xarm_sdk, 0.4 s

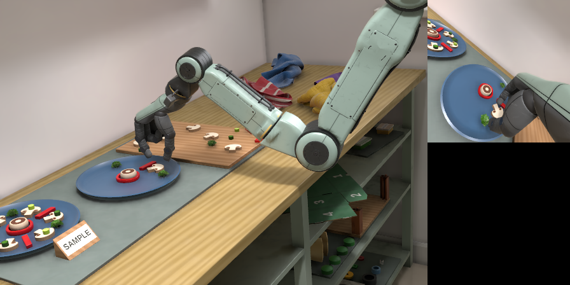R 675 133 76, 3 -1 -100, 100 3 3, 21, tips 20 28 149, 20 84 150, 8 52 90, -13 49 80. Base. Camera -275 1278 627, 53 -78 -34, -84 -53 -10
arm.set_servo_cartesian([675.4, 132.7, 76.0, 178.4, 0.4, 91.7])
arm.set_gripper_position(158)
arm.move_thumb(19.6, 27.8, 148.6)
arm.move_index(20.0, 84.3, 149.8)
arm.move_middle(7.9, 52.4, 89.7)
arm.move_ring(-13.4, 48.7, 79.7)
base.move(0.0, 0.0, 0.0)

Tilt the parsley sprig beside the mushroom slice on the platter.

arm.set_servo_cartesian([670.4, 136.5, 72.4, 178.8, 0.3, 109.2])
arm.set_gripper_position(160)
arm.move_thumb(19.8, 27.6, 148.6)
arm.move_index(19.8, 84.3, 149.7)
arm.move_middle(8.3, 52.7, 89.7)
arm.move_ring(-13.4, 48.6, 80.3)
